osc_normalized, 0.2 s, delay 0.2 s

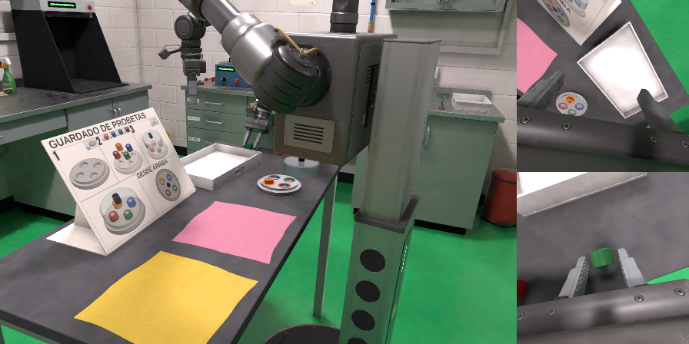R 581 -479 17, 2 61 -79, 100 -3 0, 44. L 542 -37 298, 1 0 -100, 68 -73 1, 110. Base. Camera -271 959 532, 46 -81 -36, -87 -50 3

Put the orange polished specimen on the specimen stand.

[-0.003, 0.002, 0.004, 0.000, 0.000, 0.000, 0.65, 0.000, 0.000, 0.000, 0.000, 0.000, 0.000, -1.00, 0.000, 0.000, 0.000]
